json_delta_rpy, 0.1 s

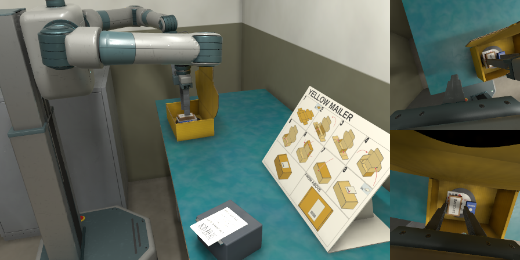R 491 41 67, 0 0 -100, 0 -100 0, 52. L 491 231 149, 5 -7 -100, -15 -99 6, 0. Base. Camera 231 -1268 612, 20 88 -44, 97 -24 -5

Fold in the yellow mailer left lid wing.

{"right": {"position": {"x": -0.9, "y": -10.5, "z": 13.1}, "rotation": {"roll": 1.3, "pitch": -1.3, "yaw": 2.7}}, "left": {"position": {"x": 9.7, "y": 1.2, "z": 4.8}, "rotation": {"roll": -2.4, "pitch": -2.9, "yaw": -6.3}, "grip": 0.08}}
